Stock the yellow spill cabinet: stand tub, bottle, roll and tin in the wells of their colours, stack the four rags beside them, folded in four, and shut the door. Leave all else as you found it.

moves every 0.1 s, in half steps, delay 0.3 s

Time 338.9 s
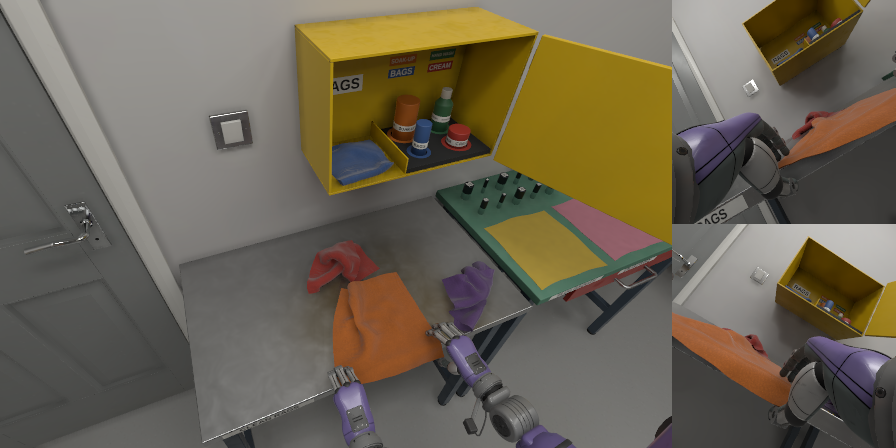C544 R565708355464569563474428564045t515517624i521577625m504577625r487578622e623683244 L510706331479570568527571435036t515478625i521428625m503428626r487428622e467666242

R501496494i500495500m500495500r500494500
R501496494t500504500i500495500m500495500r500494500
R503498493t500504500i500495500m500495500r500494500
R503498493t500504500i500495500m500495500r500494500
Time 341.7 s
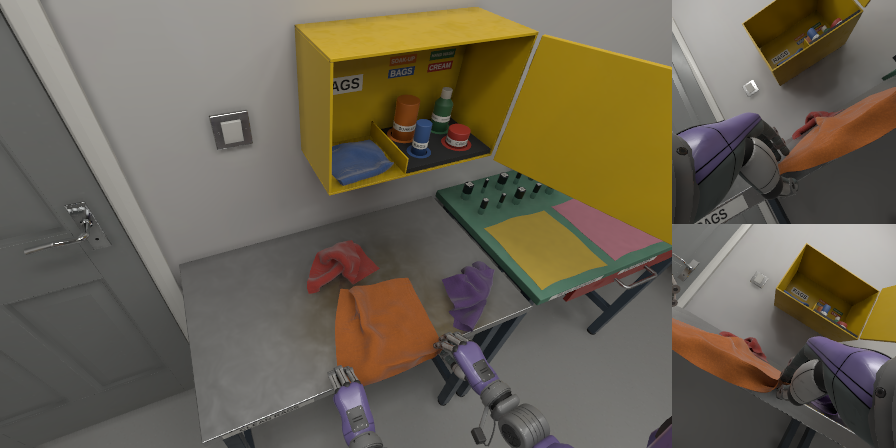C544 R567705350465569563474428564000t515545624i522558626m504558625r488554619e625682240 L510706331479570568527571435036t515478625i521428625m503428626r487428622e467666242

Rr500499500
L500504500
Rr500498500 L502508499
L502508496
Rr500499500 L503506493
Rr500498500 L505504489
L505504487m501501499
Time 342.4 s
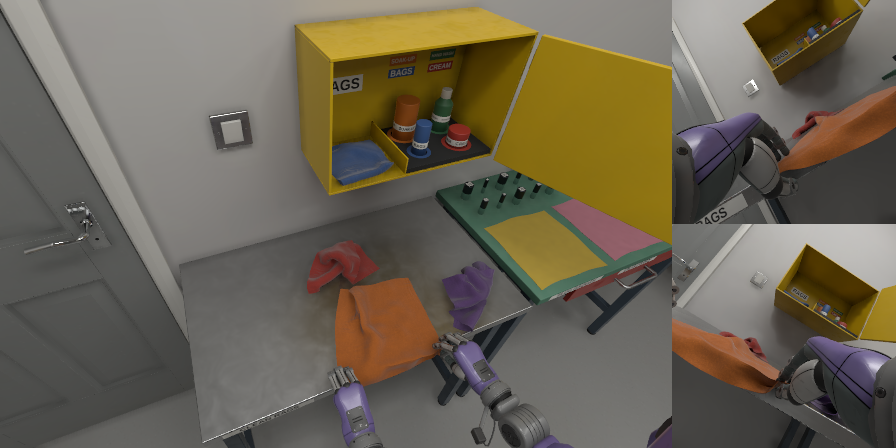C544 R567705350464569563474428564000t516545624i522558626m505558625r488553620e625682240 L510707330479570568527571435036t515478625i521428625m503428626r487428622e467666242

L507502486i500501500m501502499
Rr500498499 L504502485m501503499
L503502491
Lm500503500
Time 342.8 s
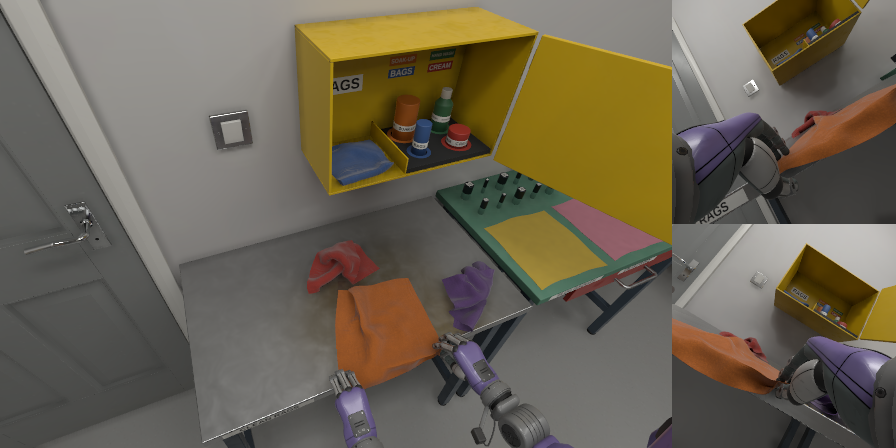C544 R567705350464569563474428564000t516545624i522558626m505558625r488551620e625682240 L511708328479570568527571435037t515478625i521427626m504426626r487428622e467667240

hold
Li499502500
hold
L500502500t500497500i500504500m500504500r500503500
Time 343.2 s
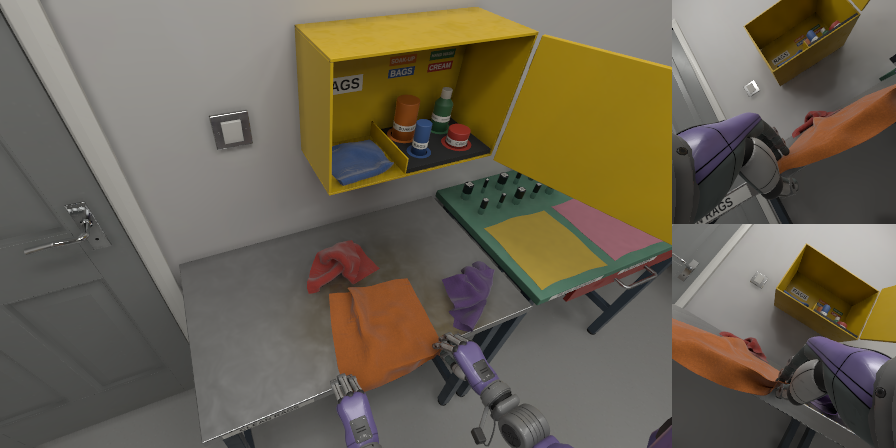C544 R567705350464569563474428564000t516545624i522558626m505558625r488549619e625682240 L511708326479570568527571435036t515478625i521428626m504427626r487428622e467667240

L502500499t500495500i500507500m500506500r500505500
L502496499t500495500r500505500
L502496499t500495500i500508499m500507499r500505500
L500496500t500495500i500508499m500507499r500505500e494494506
L498496501t500495500i500507500m500506500r500505500
L498496501t500496500i500506500m500505500r500506500
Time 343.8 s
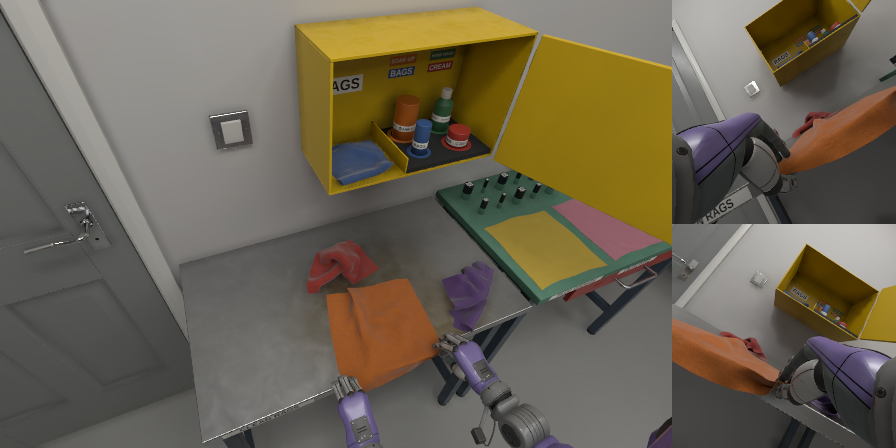C544 R567705350464569563474428564000t516545624i522558626m505558625r488549619e625682240 L512707326479570568527571435026t515473625i521433626m504432626r488433622e467667239

Lt500495500i500507500m500506500r500506500
L498498501t500495500i500508499m500506499r500506500
L498498504t500495500i500508499m500506499r500506500
L498498504t500495500i500507500m500506500r500506500
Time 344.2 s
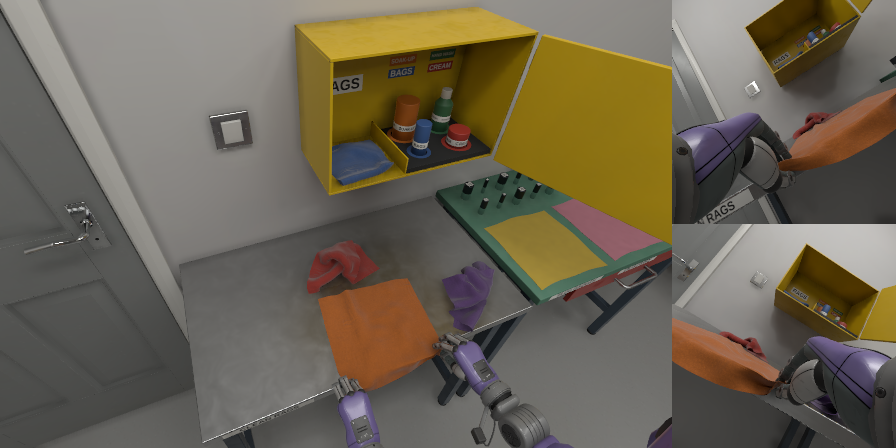C544 R567705350464569563474428564000t516545624i522558626m505558625r488549619e625682240 L512706326479570568527571435014t515467625i521440626m504437626r487440622e466666240

L499496503t500495500i500505500m500505500r500506500
Lt500495500i500506499m500505500r500506500
Lt500493500m500505500r500506500
Lt500492499m500505500
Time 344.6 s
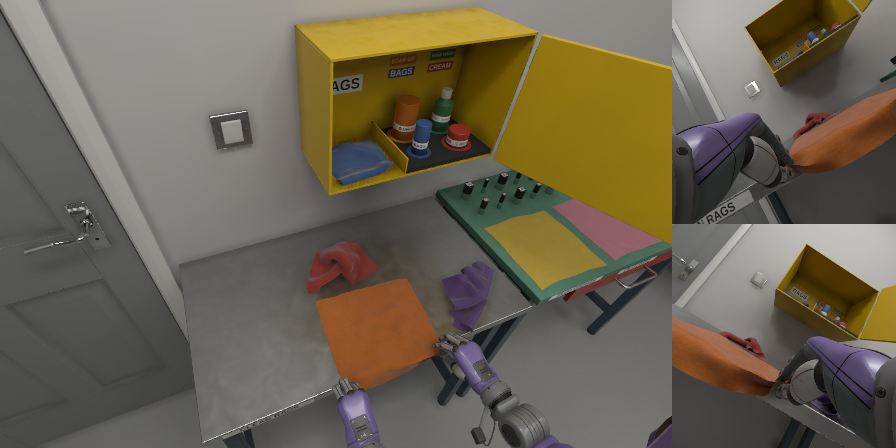C544 R567705350465569563474428564000t516545624i522558626m505558625r488549619e625682239 L511705326479570568527571435002t515462625i521447626m504444625r487446622e466666240

Lt500496499i500503499m500506500
Lt501487495i499508497m500503498
Lt503472488i498517493m500506496
Lt505458478i496524488m501509493
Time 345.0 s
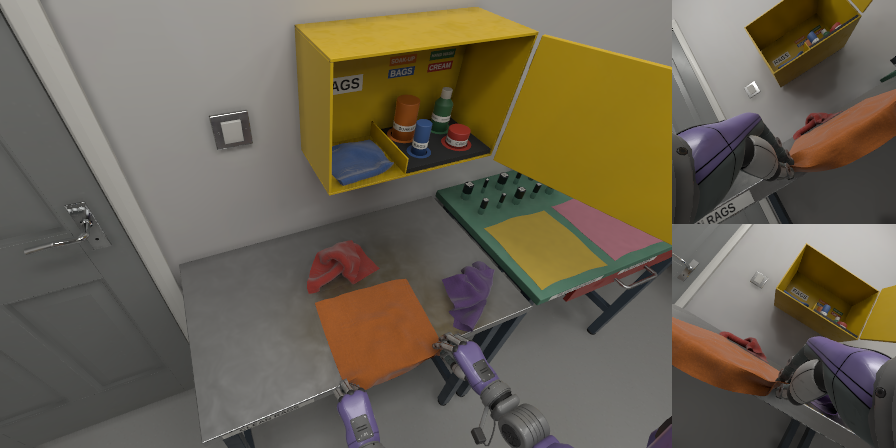C544 R567705350465569563474428564000t516545624i522558626m505558625r488549619e625682239 L511705326479570568527571435000t515461626i522448626m504449626r487453622e466666240

Lt507456476i498526487m501510494
Lt508457476
hold
hold
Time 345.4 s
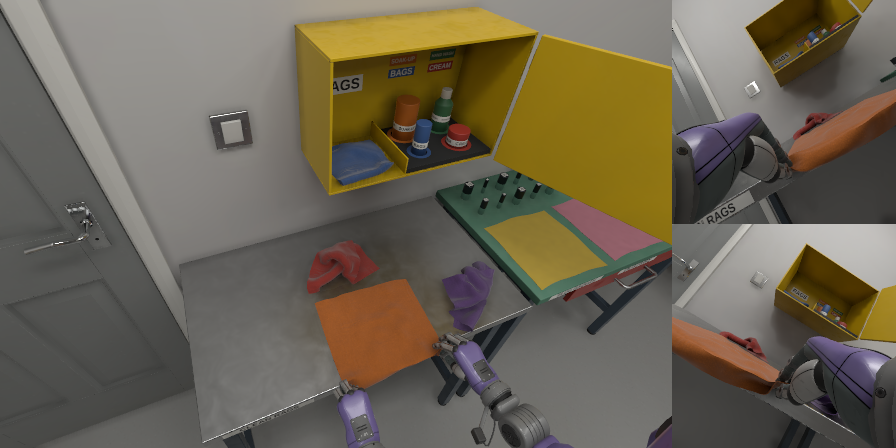C544 R567705350465569563474428564000t516545624i522558626m505558625r488549619e625682239 L512705326480571568527571435000t513458625i521451625m505452624r487453622e466666240

hold
hold
hold
hold
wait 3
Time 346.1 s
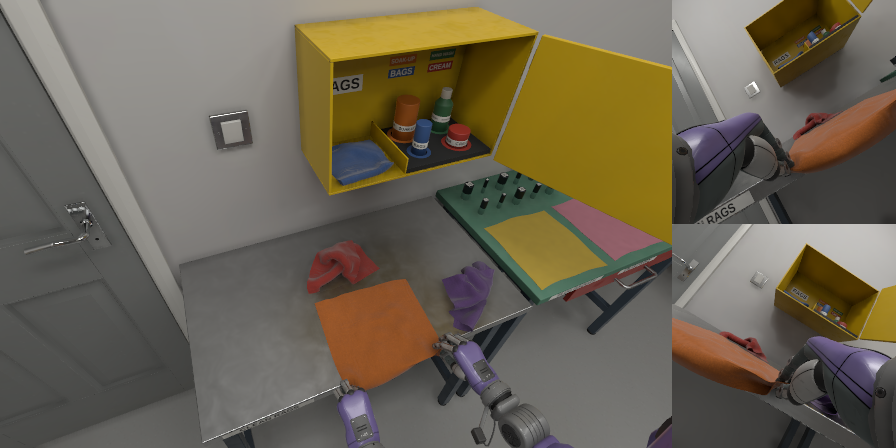C544 R567705350465569563474428564000t516545624i522558626m505558625r488549619e625682239 L511705326479570568527571435000t512456624i521452625m505451624r487453622e466666240

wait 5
R500502500 L498498501499500498500
R499488503493498500500 L498482504497502495500
R499470506488496501500 L496464505494504492500
R499456506486494500500 L494456506493506490500
R499452506486494500500t506536478 L494454506492508488500
R498450508486494500500 L492450510492506488500e470466506
R496448512487496502500i497476488 L492448513492506488500e472466509
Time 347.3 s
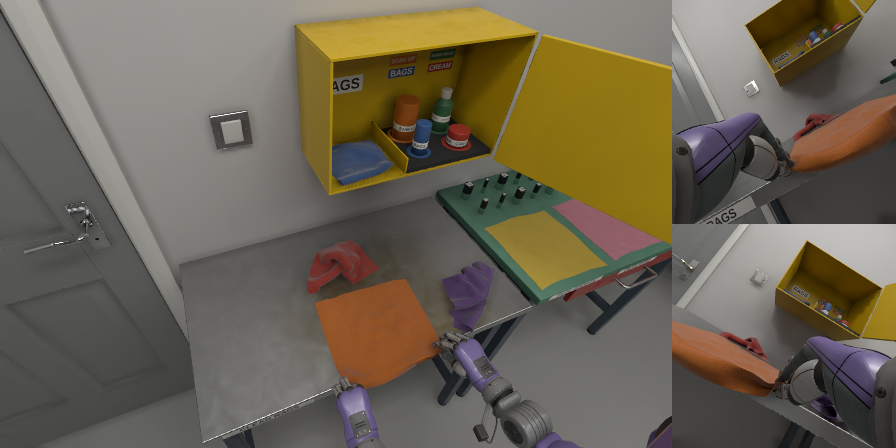C544 R567701351463572559473431567000t514546623i523557626m505556624r488549619e627682241 L511701327483573566529568432000t512456624i521452625m505451624r487453622e463663240

R494442516487496502500 L491442516492504488500e473464511
R492438520486496500500 L491440518491504489500
R491430523486496500500 L488432522491504489500
R489428527486496500500 L486428526491506489500
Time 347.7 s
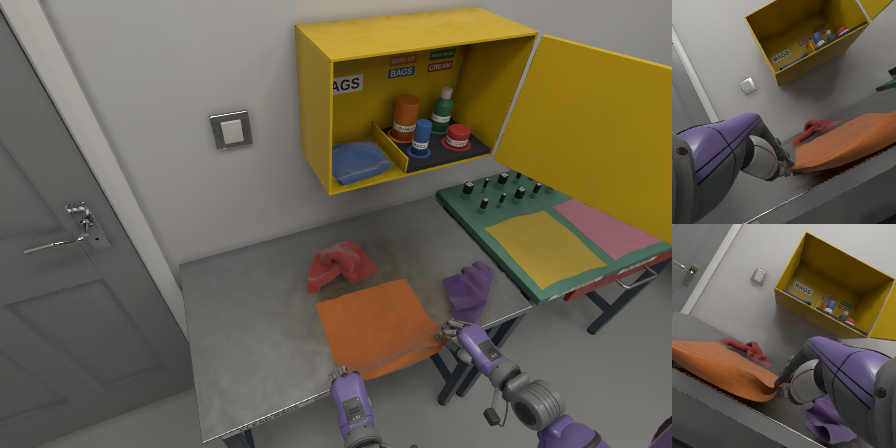C544 R566691352461577550470438573000t513548623i522555626m504556624r488549619e628683248 L510691329492577563531562428000t512456624i521452625m505451624r487453622e457656241

R487426528486496500500 L486426526491504489500e475450520
R487426528484496501500 L485424527489504488500e477446523
R487426528484496501500 L486424529489504488500e480446523
R488426529486496500500 L485424527489504488500e480448521
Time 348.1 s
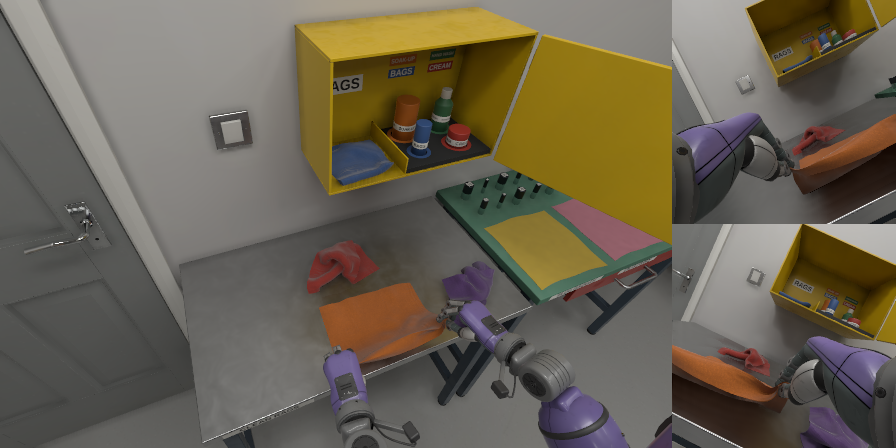C544 R564677357459582541468446578000t513548623i521556626m504556624r488549619e627684264 L508677333500582558532554423000t512456624i521452625m505451624r487453622e452647244

R488422529486496500500 L486424526491504489500e485448520
R489424527486496500500 L488426525491502489500e487450521
R490422524486496500500 L488422525491502489500
R490428524487498499500e470460588 L488426522492502491500
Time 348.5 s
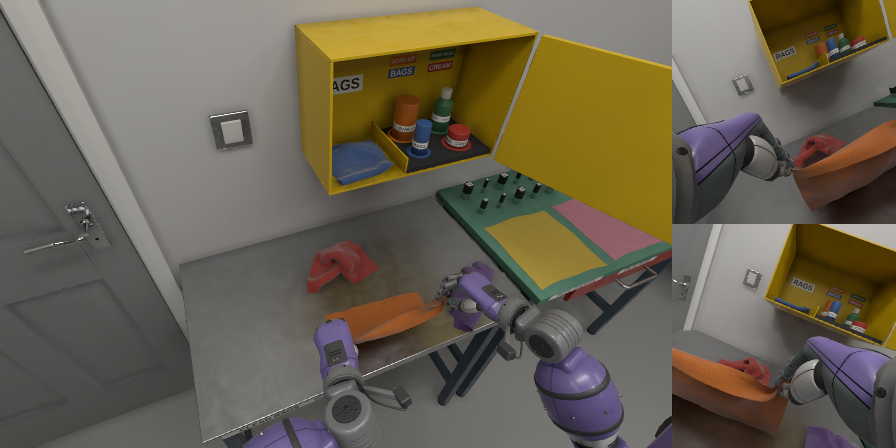C544 R562662362458585531466454582000t513548623i521556626m504556624r488549619e623681284 L505662339508585551534546418000t512456624i521452625m505451624r487453622e448637249

R491426523488498501500e468454584 L488424522492502491500
R491424523488498501500 L488426522492502491500
R491424523490498499500 L488426522493502493500
R492430520490498499500 L489430519493502493500
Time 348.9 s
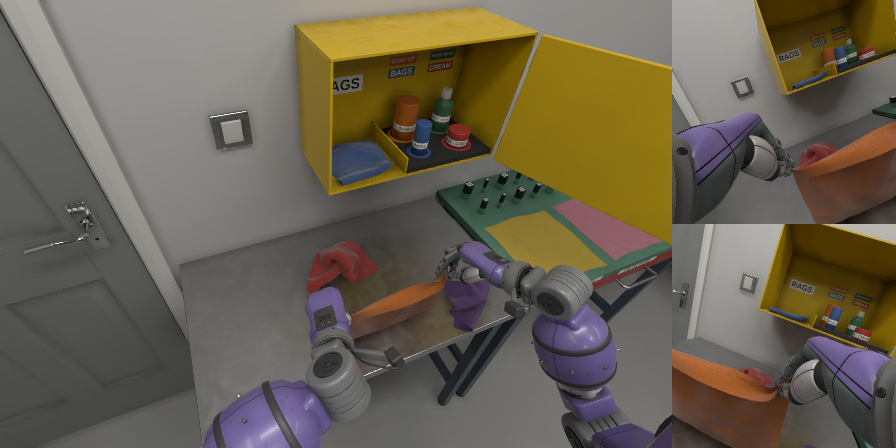C544 R559647367458588521465462586000t513548623i521556626m504556624r488549619e617672303 L503646343515588545536538415000t512456624i521452625m505451624r487453622e447627253

R495454513 L493454512
hold
hold
hold
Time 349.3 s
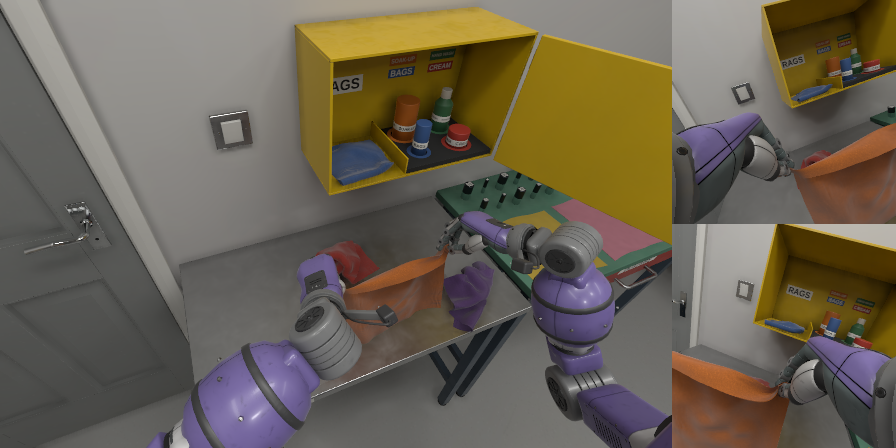C544 R558632371457589514463469588000t513548623i521556626m504556625r488549619e613661317 L501632348521589540536531412000t512456624i521452625m505451624r487453622e447619257

hold
hold
hold
hold
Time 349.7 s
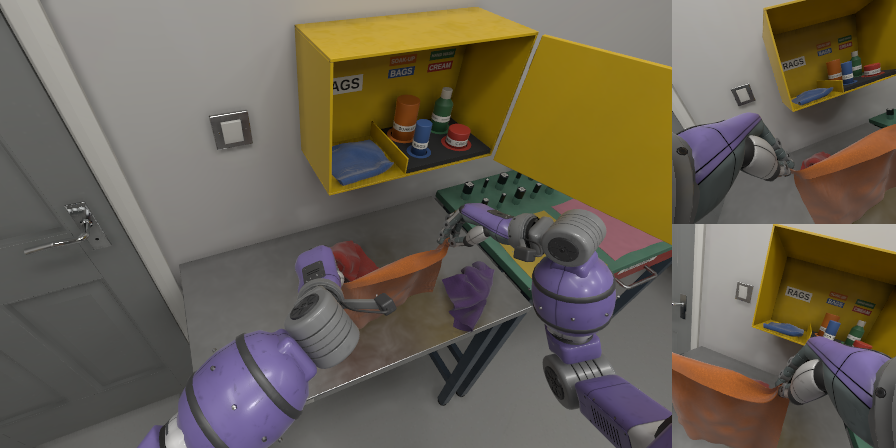C544 R558631371457589514463469588000t513548623i521556626m504556625r488549619e613661317 L501631348521589540536531412000t512456624i521452625m505451624r487453622e447619257

hold
hold
hold
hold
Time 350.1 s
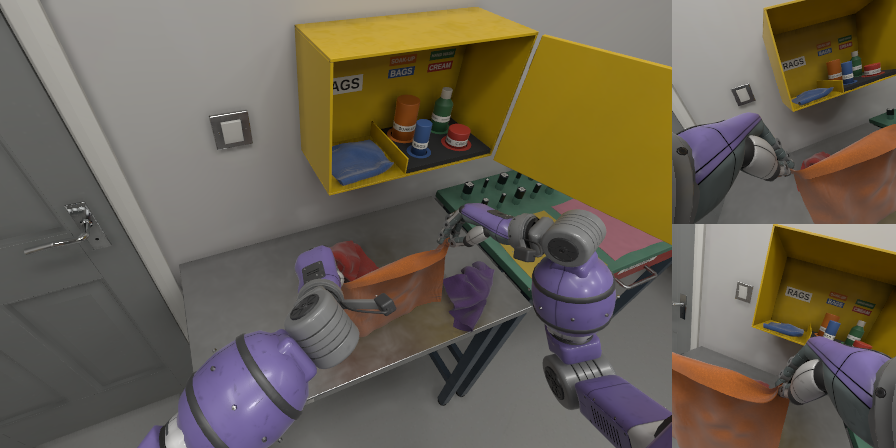C544 R558631371457589514463469588000t513548623i521556626m504556625r488549619e613661317 L501631348521589540536531412000t512456624i521452625m505451624r487453622e447619257

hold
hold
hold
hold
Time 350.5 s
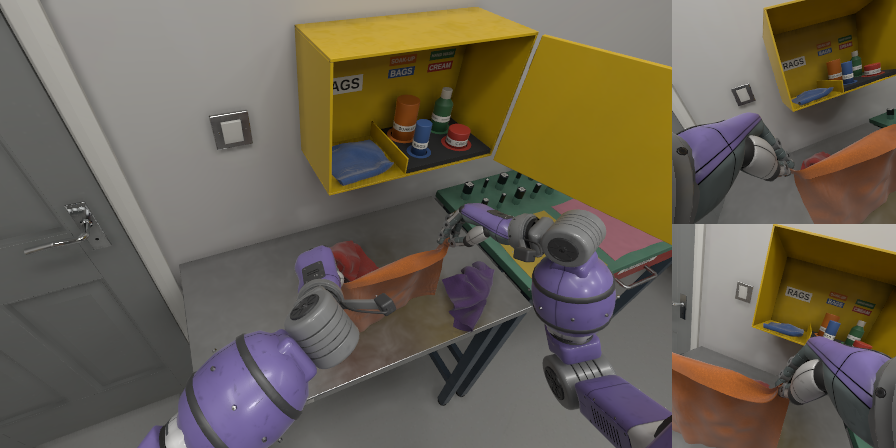C544 R558631371457589514463469588000t513548623i521556626m504556625r488549619e613661317 L501631348521589540536531412000t512456624i521452625m505451624r487453622e447619257

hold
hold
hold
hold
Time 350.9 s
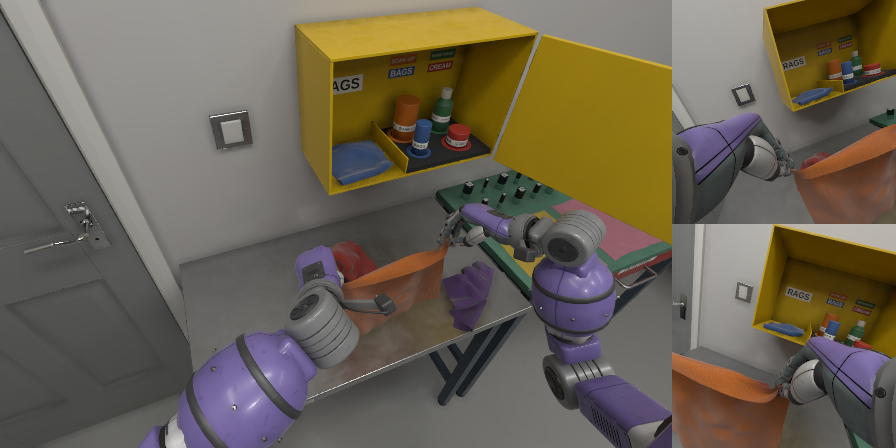C544 R558631371457589514463469588000t513548623i521556626m504556625r488549619e613661317 L501631348521589540536531412000t512456624i521452625m505451624r487453622e447619257

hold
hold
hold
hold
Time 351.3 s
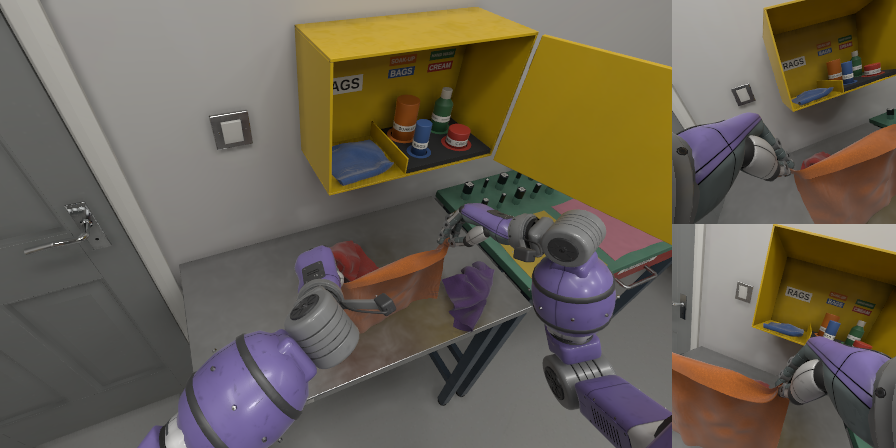C544 R558631371457589514463469588000t513548623i521556626m504556625r488549619e613661317 L501631348521589540536531412000t512456624i521452625m505451624r487453622e447619257

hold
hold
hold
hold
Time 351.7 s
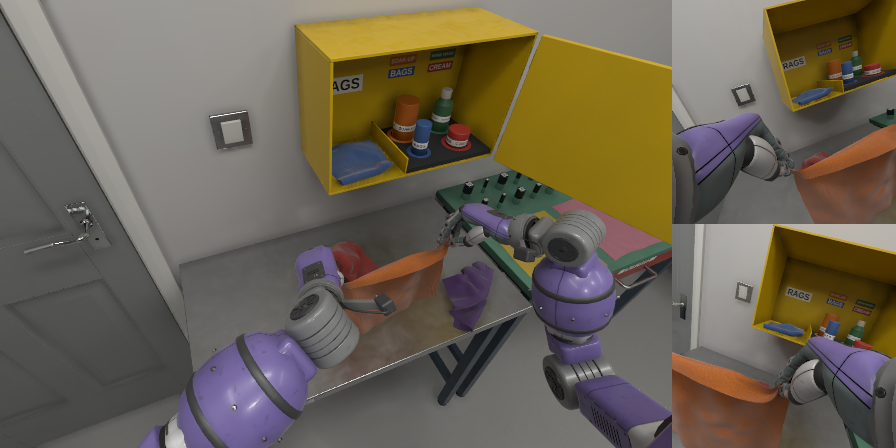C544 R558631371457589514463469588000t513548623i521556626m504556625r488549619e613661317 L501631348521589540536531412000t512456624i521452625m505451624r487453622e447619257

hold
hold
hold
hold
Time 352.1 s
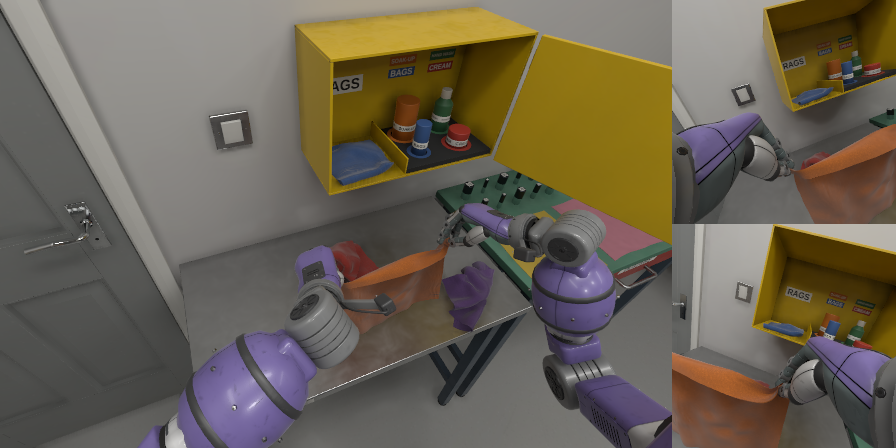C544 R558631371457589514463469588000t513548623i521556626m504556625r488549619e613661317 L501631348521589540536531412000t512456624i521452625m505451624r487453622e447619257

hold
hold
B500501500
B501505500
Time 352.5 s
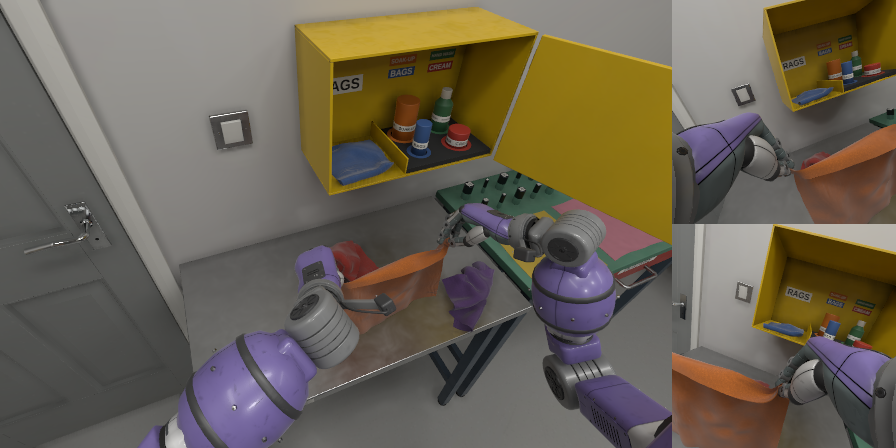C544 R558631371457589514463469588000t513548623i521556626m504556625r488549619e613661317 L501631348521589540536531412000t512456624i521452625m505451624r487453622e447619257

B502511500
B502517500
B503522499
B504527499
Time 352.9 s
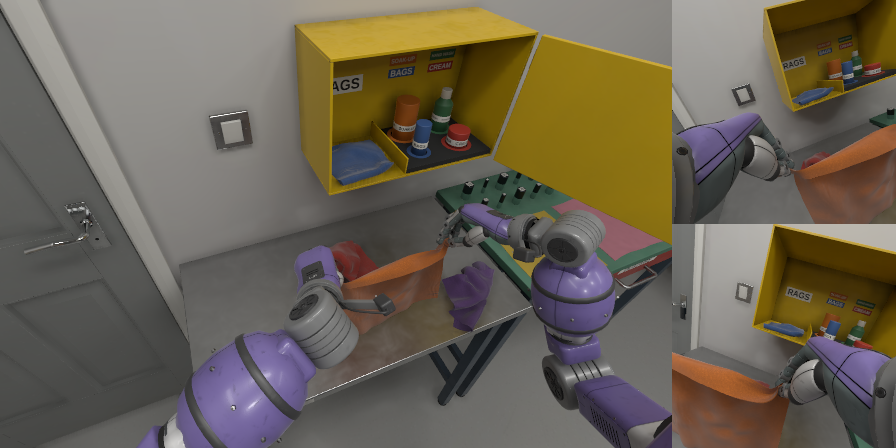C544 R556631371457589514463469588000t513548623i521556626m504556625r488549619e611661316 L500631347520589540536531412000t512456624i521452625m505451624r487453622e445619256

B505531499
B505534500
B505537499
B505539499
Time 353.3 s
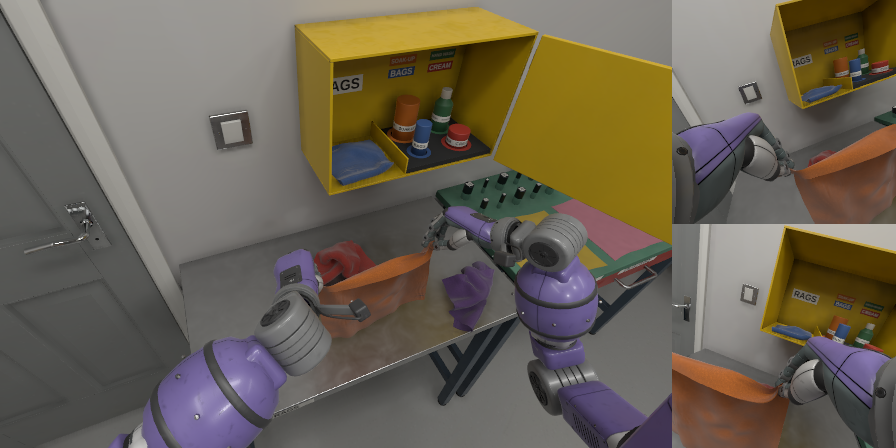C544 R548631369457589514464469588000t513548623i521556626m504556625r488549619e604661314 L491631345520589540536531412000t512456624i521452625m505451624r487453622e438619255

B505538499
B505538499
B505536499
B505534499
